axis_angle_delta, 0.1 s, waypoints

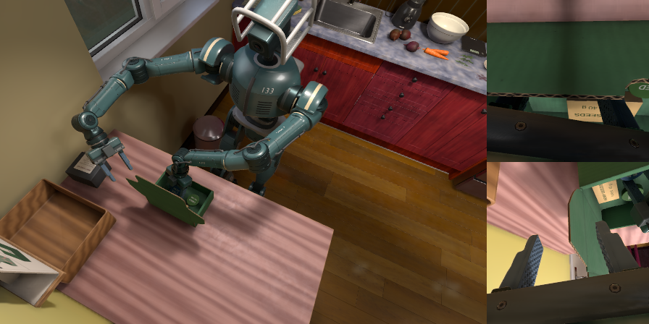R 606 -251 198, 18 62 -76, -98 15 -11, 60. L 501 -113 17, 30 -5 -95, 18 98 0, 63. Base. Camera 798 298 1047, -49 -20 -85, -52 85 9

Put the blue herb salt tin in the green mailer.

right position: 0.0 0.0 0.0; rotation: -0.62 -0.19 -0.76 0.2
left position: 0.0 0.0 0.6; rotation: 0.54 0.76 -0.36 0.4
base: 0.0 0.0 0.0
